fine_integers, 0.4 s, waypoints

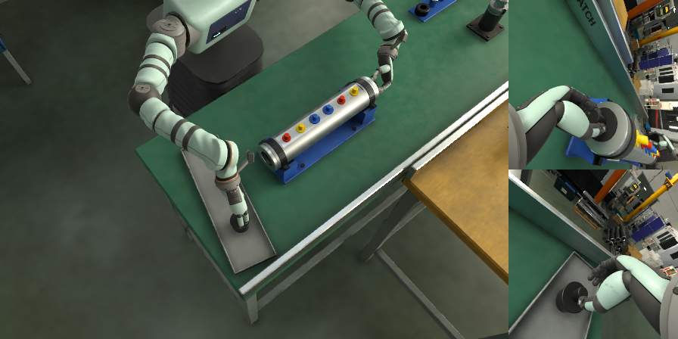R 723 -441 92, 0 0 -100, 91 -42 0, 31, tips 12 17 104, 18 61 105, 4 61 105. L 681 171 86, 2 -99 10, -70 6 71, 14, tips 11 -25 104, 19 -51 105, 3 -52 104. Base. Camera 1070 -679 1178, -35 29 -89, 67 74 -2
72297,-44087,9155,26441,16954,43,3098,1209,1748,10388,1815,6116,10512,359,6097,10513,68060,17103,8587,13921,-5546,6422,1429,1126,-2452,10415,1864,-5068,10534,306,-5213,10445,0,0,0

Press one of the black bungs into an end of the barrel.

72152,-44224,6342,26444,16950,39,2187,1309,2148,10388,1814,5604,10512,360,5476,10515,68040,17490,8581,13913,-5536,6419,1985,1125,-2110,10438,1941,-5339,10555,302,-5540,10516,0,12,5
